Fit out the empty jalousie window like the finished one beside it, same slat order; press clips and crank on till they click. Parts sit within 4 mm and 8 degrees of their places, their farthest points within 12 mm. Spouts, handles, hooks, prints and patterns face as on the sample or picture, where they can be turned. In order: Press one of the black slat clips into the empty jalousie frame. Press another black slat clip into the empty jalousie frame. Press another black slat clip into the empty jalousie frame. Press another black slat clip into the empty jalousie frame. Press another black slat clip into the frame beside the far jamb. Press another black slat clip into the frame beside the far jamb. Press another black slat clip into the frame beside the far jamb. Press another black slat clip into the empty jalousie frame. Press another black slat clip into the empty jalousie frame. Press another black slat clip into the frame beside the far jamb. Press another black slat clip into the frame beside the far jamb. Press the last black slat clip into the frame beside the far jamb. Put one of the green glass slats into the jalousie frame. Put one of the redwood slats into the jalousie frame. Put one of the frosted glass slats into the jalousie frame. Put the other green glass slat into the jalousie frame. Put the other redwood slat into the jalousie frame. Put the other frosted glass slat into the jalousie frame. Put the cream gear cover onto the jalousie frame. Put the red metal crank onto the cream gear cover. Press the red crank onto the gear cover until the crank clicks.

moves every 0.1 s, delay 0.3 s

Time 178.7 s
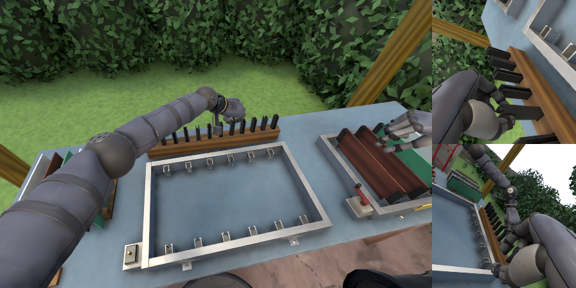C550 R611597331451587512416450521010t515529625i515564626m506544574r490540566l479539560e626589255 L515631392497590543402505483002t515465624i516440625m507456569r491460561l479461556e445577308

L504491454
L505497450m500500497r500499498l500499498
L506502448
L507503449
L507502449m500499499r499498499l500499499
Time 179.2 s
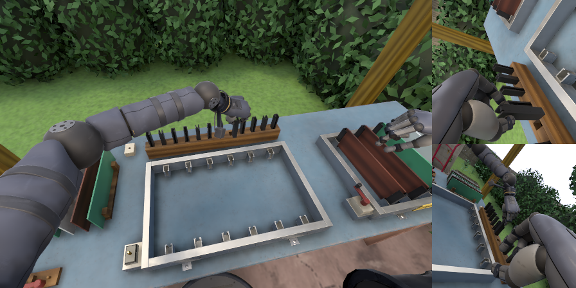C550 R611597331451587512416450521010t515529625i515564626m506544574r490540566l479539560e626589256 L517619376497590543402505483002t515465624i516440625m507456565r490459558l478460553e431570309

L506502449e489505496
L506502449
L506502449
L506502449
L506502450
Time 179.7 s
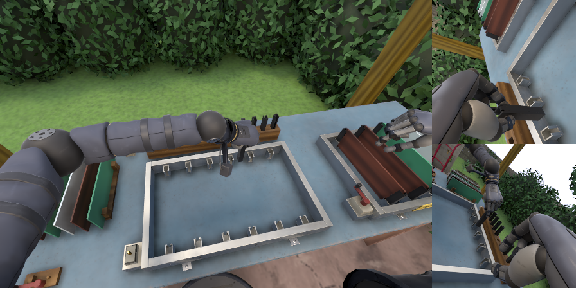C550 R611597331451587512416450521010t515529625i515564626m506544574r490540566l479539560e626589256 L520620350497590543402505483002t515465624i516440625m507455563r490458556l478458551e421572306

L506502450
L506503449
L506503449e513512498
L506503450e517511499
L506507454
